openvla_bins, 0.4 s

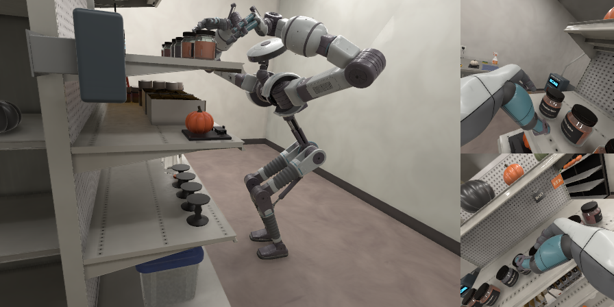R -136 -704 1549, -26 63 -73, -96 -13 23, 61, tips 61 30 150, 30 92 156, 6 130 155. L 11 -458 1068, -81 57 -13, -18 -3 98, 64, tips 22 1 153, 21 -112 155, 8 -55 93. Camera 1217, 7 -95 -29

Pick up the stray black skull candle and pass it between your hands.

150 162 146 136 104 99 129 128 128 128 128 127 128 128 128 128 151 140 115 99 171 102 99 128 122 128 128 134 128 128 128 128
